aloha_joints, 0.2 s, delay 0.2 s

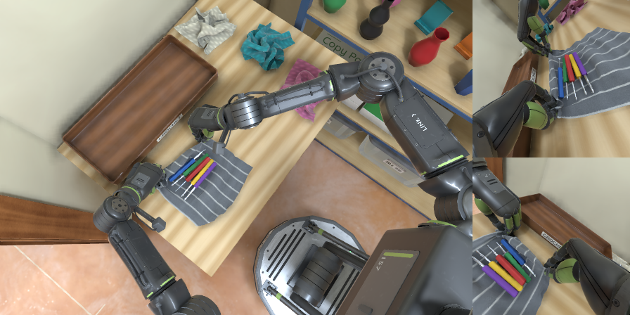R joints 87 31 -100 82 65 -45 58, 617 -79 57, -2 21 -98, 99 17 2, 0, tips 15 39 126, 21 51 126, 4 48 126, -13 47 122, -27 49 110. L joints 70 13 -55 35 91 -69 -71, 650 93 18, 9 -6 -99, -20 98 -8, 0, tips 16 -43 122, 21 -57 125, 4 -56 125, -13 -53 122, -28 -55 109. Torso joints 380. Base. Camera 375 97 933, 14 -21 -97, -81 -59 1
[1.214, 0.228, -0.956, 0.615, 1.587, -1.201, -1.237, 0.00, 0.016, -0.043, 0.122, 0.021, -0.057, 0.125, 0.004, -0.056, 0.125, -0.013, -0.053, 0.122, -0.028, -0.055, 0.109, 1.527, 0.535, -1.742, 1.432, 1.133, -0.781, 1.014, 0.00, 0.015, 0.039, 0.126, 0.021, 0.051, 0.126, 0.004, 0.048, 0.126, -0.013, 0.047, 0.122, -0.027, 0.049, 0.110, 0.380, 0.000, 0.000, 0.000]

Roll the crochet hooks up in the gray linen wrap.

[1.222, 0.280, -0.998, 0.720, 1.617, -1.192, -1.173, 0.00, 0.017, -0.049, 0.120, 0.021, -0.052, 0.123, 0.004, -0.054, 0.124, -0.013, -0.053, 0.122, -0.027, -0.055, 0.109, 1.527, 0.540, -1.742, 1.444, 1.126, -0.784, 1.022, 0.00, 0.016, 0.059, 0.119, 0.020, 0.041, 0.122, 0.004, 0.043, 0.123, -0.013, 0.047, 0.122, -0.027, 0.050, 0.110, 0.381, 0.000, 0.000, 0.000]
